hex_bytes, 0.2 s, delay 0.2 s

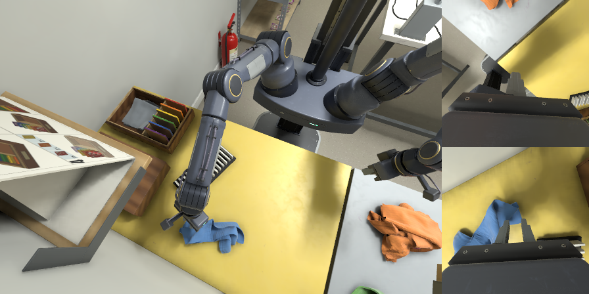R -141 762 65, -22 95 -21, -71 0 71, 25. L 447 658 207, -12 98 17, -94 -6 -34, 0. Base. Camera 801, -4 91 42, 100 4 0

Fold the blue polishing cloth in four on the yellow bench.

80480482D800800800C66800800800800800800FFF800800800
